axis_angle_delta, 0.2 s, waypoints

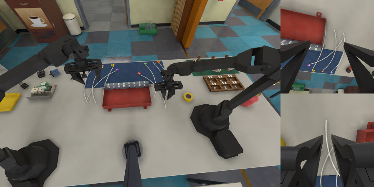R 232 -252 63, -19 3 -98, 12 99 1, 17. L 328 136 214, -2 1 -100, 2 100 1, 66. Camera -91 -16 654, 55 -13 -83, -23 -97 0

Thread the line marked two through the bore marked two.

right position: 0.0 -0.1 -0.5; rotation: 0.09 0.11 -0.99 0.2
left position: 0.0 0.0 0.0; rotation: 0.99 0.09 0.14 0.1
